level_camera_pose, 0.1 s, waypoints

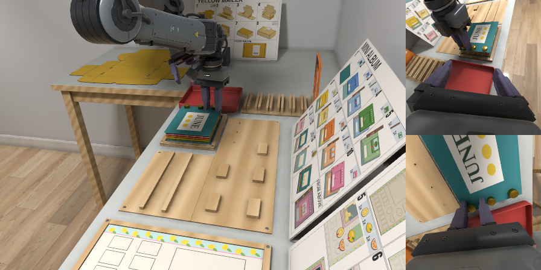R 8 415 860, 0 100 0, -90 0 44, 28. L -60 357 1003, 23 55 -80, -91 40 2, 94. Base. Camera 463, -3 52 86, 100 5 0
R502604465500600500410500544028 L485589501523555420409540502094 B500500500

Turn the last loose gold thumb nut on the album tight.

R502604465500600499404500472028 L485589501523556421409541503094
